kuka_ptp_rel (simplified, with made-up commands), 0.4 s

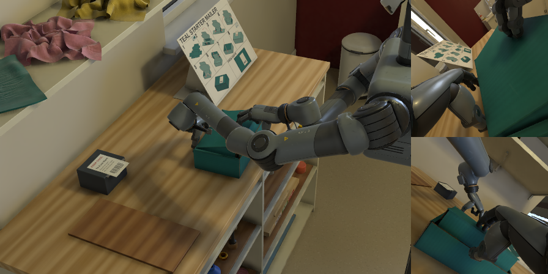R joints 25 38 -67 121 -28 -80 83, 508 -30 112, 48 0 -88, 88 0 48, 50, tips 17 15 124, 27 81 125, 6 82 125, -13 40 64. L joints 60 21 -46 53 91 -60 -61, 681 -8 57, 8 -13 -99, -9 99 -14, 79, tips 17 1 123, 28 -94 125, 6 -94 124, -13 -41 67. Torso joints 738. Base. Camera -26 1414 1248, 35 -72 -60, -92 -40 -5

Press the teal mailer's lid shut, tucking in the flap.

R: PTP_REL {A1 -0.29, A2 -1.52, A3 2.10, A4 0.67, A5 9.22, A6 -2.47, A7 -4.18}
R: GRIP(65.3)
R: SET_thumb({thumb_x -0.1, thumb_y -7.7, thumb_z 0.0})
R: SET_index({index_x 1.2, index_y 8.6, index_z 0.1})
R: SET_middle({middle_x 0.0, middle_y 8.6, middle_z 0.6})
R: SET_ring({ring_x 0.0, ring_y 0.0, ring_z 1.1})
L: PTP_REL {A1 0.12, A2 -0.15, A3 0.06, A4 -0.43, A5 0.10, A6 -0.06, A7 -0.25}
L: GRIP(78.9)
